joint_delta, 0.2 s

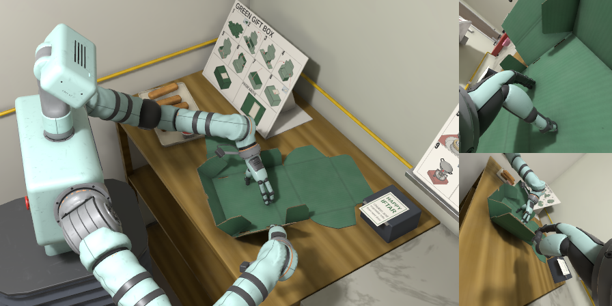R joints 29 70 -27 106 120 -53 -35, 468 -246 129, 19 23 -95, 38 88 29, 0, tips 27 66 79, 24 92 102, 4 33 53. L joints 47 24 -36 75 88 -76 -17, 528 49 13, 1 -3 -100, -30 95 -3, 81, tips 13 10 102, 18 -89 104, 4 -87 105. Torso joints 269. Base. Camera 65 -1131 1372, 22 69 -69, 95 -32 -2

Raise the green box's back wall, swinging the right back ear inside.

R503498499495502497499500t500499501i500500500m500500500 L499491495475500502482500t499496501i500500500m502498501 T499 B500500500
